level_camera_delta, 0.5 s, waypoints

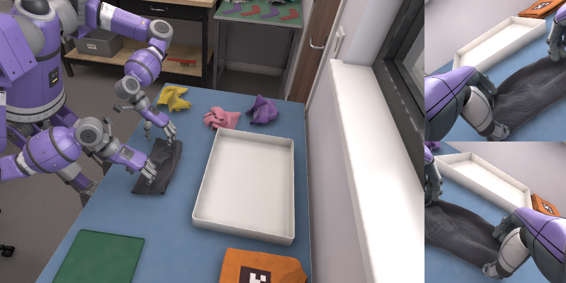R -215 707 575, 5 99 9, 97 -3 -24, 54, tips 15 12 124, 21 82 125, 4 82 125, -13 82 122. L -177 706 735, 1 99 -11, -97 4 25, 65, tips 15 -7 125, 21 -87 125, 4 -87 125, -13 -87 121. Base. Camera 762, 2 69 72, 100 -3 0

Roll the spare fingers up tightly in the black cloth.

R500530506501501500501t500500500i500500500m501500500r500500500 L499530496500498500501t500500500i500500500m500500500r500501500 B500500500
